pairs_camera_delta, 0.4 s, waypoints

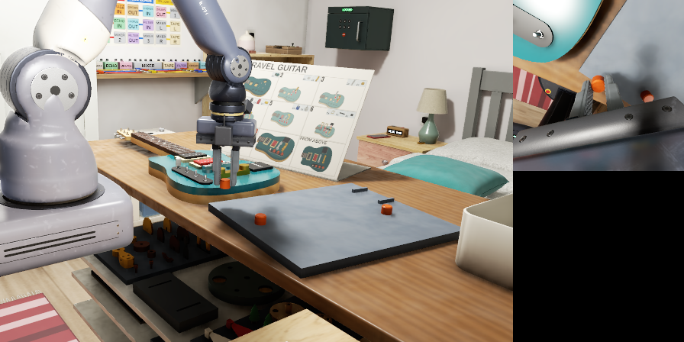R -62 16 997, -5 96 26, 99 7 -9, 21. Base. Camera 354, 4 -96 -26

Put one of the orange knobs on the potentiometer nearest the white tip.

position x=-47 y=-44 z=+66 rotation rx=+0.0 ry=-0.1 rz=+0.2 grip=-8 | base forward=+0 left=+0 turn_left=+0.0
